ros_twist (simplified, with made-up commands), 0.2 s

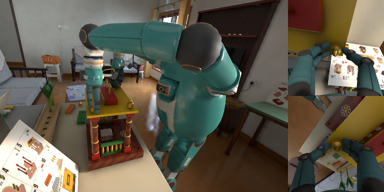R 377 -123 295, 0 0 -100, 69 72 0, 31, tips 0 -24 145, 12 24 147, -12 23 147. L 515 118 295, 0 0 -100, -10 99 0, 31, tips 0 25 145, 12 -23 147, -12 -24 147. Base. Camera 541 579 539, -40 -83 -38, -92 38 12

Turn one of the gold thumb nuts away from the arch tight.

right_twist: {linear: {x: 0.000, y: 0.000, z: 0.000}, angular: {x: 0.01, y: 0.00, z: 0.14}}
right_gripper: {position: 0.031}
right_thumb: {thumb_x: 0.000, thumb_y: 0.000, thumb_z: 0.000}
right_index: {index_x: 0.000, index_y: 0.000, index_z: 0.000}
right_middle: {middle_x: 0.000, middle_y: 0.000, middle_z: 0.000}
left_twist: {linear: {x: 0.000, y: 0.000, z: 0.000}, angular: {x: 0.00, y: 0.00, z: 0.13}}
left_gripper: {position: 0.030}
left_thumb: {thumb_x: 0.000, thumb_y: 0.000, thumb_z: 0.000}
left_index: {index_x: 0.000, index_y: 0.000, index_z: 0.000}
left_middle: {middle_x: 0.000, middle_y: 0.000, middle_z: 0.000}
cmd_vel: {linear: {x: 0.000, y: 0.000}, angular: {z: 0.00}}
